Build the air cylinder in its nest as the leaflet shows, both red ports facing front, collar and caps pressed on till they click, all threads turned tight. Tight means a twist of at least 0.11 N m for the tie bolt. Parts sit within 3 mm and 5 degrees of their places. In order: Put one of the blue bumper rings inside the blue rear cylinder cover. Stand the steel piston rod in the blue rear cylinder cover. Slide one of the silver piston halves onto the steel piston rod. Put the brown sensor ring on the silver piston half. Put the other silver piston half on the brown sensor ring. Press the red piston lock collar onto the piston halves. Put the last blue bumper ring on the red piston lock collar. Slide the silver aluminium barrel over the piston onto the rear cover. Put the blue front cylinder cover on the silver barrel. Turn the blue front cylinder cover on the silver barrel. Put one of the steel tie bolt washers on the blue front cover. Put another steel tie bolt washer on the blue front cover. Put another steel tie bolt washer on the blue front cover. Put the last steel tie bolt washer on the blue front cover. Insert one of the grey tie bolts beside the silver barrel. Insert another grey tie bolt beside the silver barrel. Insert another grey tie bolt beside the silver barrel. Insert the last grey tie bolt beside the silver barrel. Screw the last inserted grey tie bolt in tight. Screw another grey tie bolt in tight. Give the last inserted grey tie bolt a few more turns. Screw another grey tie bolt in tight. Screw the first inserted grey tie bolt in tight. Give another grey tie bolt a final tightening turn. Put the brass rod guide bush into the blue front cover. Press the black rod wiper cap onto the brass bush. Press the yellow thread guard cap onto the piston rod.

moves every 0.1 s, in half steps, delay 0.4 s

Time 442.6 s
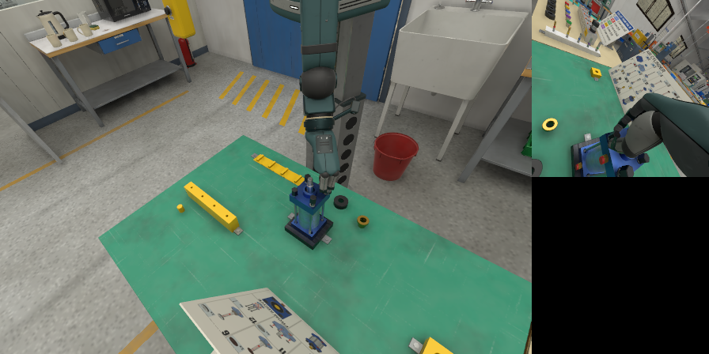C546 R526619348500600500496500400006t515532625i516560626m506545571e525484410

Rt497507500i503493499
Rt504509499i498491498
Rt508510499i495490498
Rt508506499i495493498
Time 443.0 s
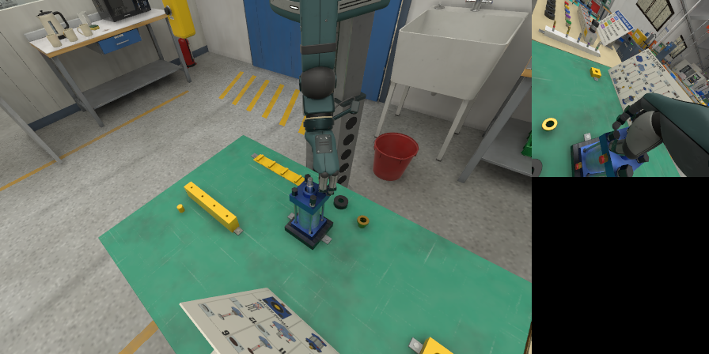C546 R526619348500600500496500400007t508531625i524562626m506545571e524484410

R500500500t508506499i496494498
Rt508506499
Rt508507498i497494497
Rt509507498i496494497
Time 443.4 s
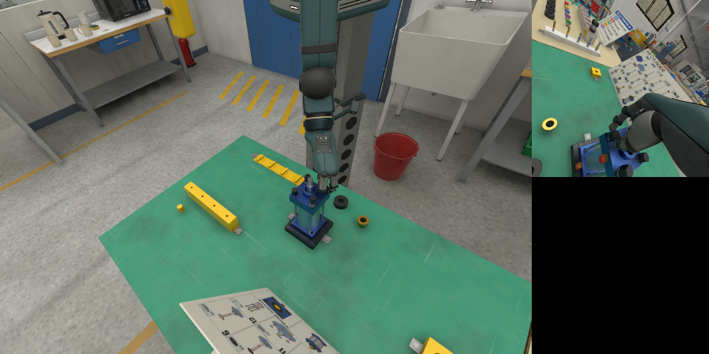C546 R526619348500600500496500400000t505538625i526554625m506545571e524484410

Rt509507497i495494497
Rt509508497i495493497
hold
Rt508509497
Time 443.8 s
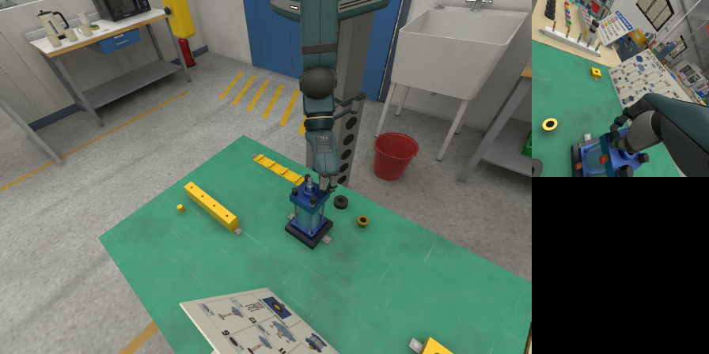C546 R526619348500600500496500400000t508536625i523555626m506545571e525484410

Rt506499500i499501500
Rt506497500i499504500
Rt505496500i499505500
Rt500497500i501504500
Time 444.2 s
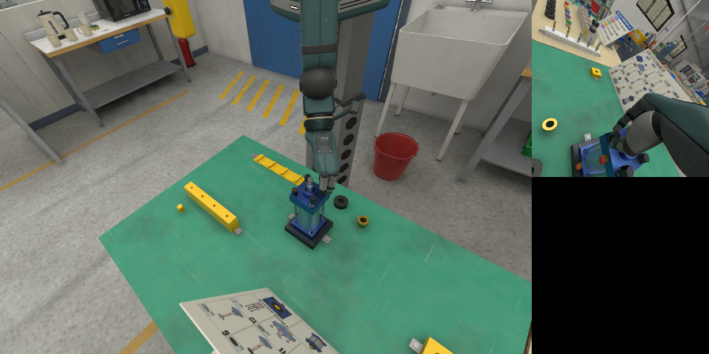C546 R526619348500600500496500400002t510534624i517558625m506545571e525485410

Rt493499500i506501500
Rt488503500i510497500
Rt488506500i511495500
Rt494507500i506494500
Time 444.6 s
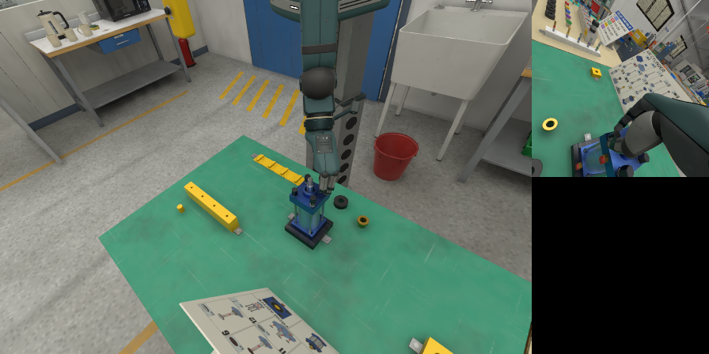C546 R526619348500600500496500400007t516531624i516561626m506545571e525485410

Rt501509500i500492499
Rt507510499i495490498
Rt508509498i495490497
Rt508506499i496494498
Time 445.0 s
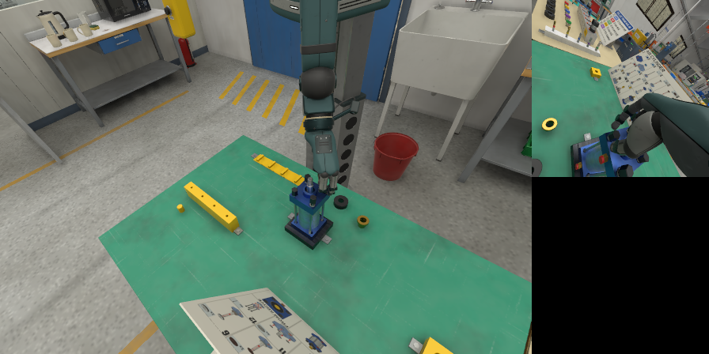C546 R526619348500600500496500400006t505532625i525560626m506545571e524485410

Rt508506499
Rt509506498i496494497
Rt509507498i496494497
Rt509507498i496494497
